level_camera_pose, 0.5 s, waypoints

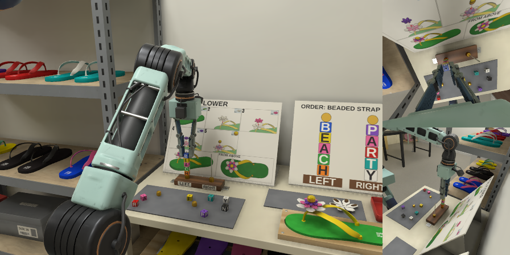R -26 384 1062, 0 100 1, 94 0 -33, 21. Base. Camera 502, -1 27 96, 100 3 0
R494596515500600501594500467021 B500500500

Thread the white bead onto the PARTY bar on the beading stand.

R493596513500600501594500467026
